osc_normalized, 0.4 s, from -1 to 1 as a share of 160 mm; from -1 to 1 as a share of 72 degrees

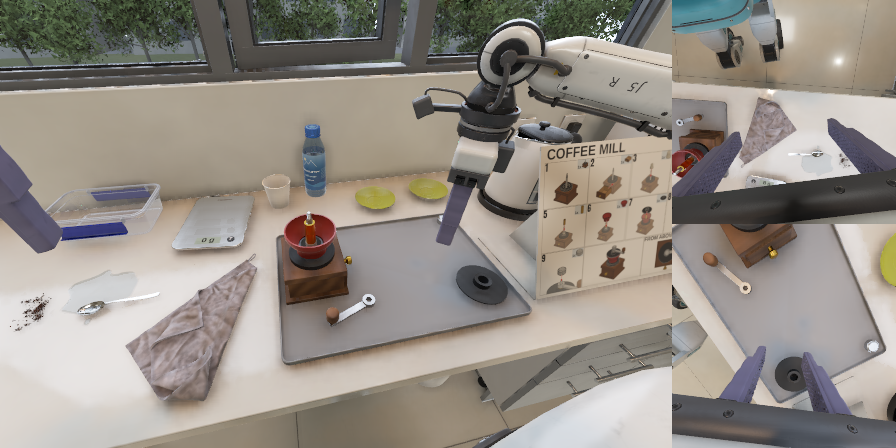R 393 -362 164, 0 0 -100, 63 -77 0, 54. L 380 179 331, 0 0 -100, 0 100 0, 128. Base. Camera 148 -35 466, 70 -31 -64, -41 -91 0

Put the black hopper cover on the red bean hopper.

[-0.219, -0.411, -0.325, 0.003, -0.005, 0.176, 0.15, 0.000, 0.000, 0.000, 0.000, 0.000, 0.000, -1.00, 0.000, 0.000, 0.000]
